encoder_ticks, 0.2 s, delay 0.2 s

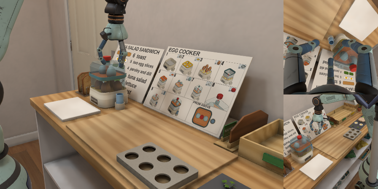R joints -13 13 90 5 67 -79, 472 138 227, 1 12 -99, -1 99 11, 68, tips 0 -42 147, 36 21 146, -36 21 146. Torso joints 280. Base. Camera -43 -716 395, 58 76 -30, 80 -60 0
1895,2199,3072,2103,2811,1146,68,0,-42,147,36,21,146,-36,21,146,280,0,0,2048

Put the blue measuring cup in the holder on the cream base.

1858,2102,3109,2033,2891,1208,70,0,-43,147,37,22,146,-37,21,146,280,0,0,2048
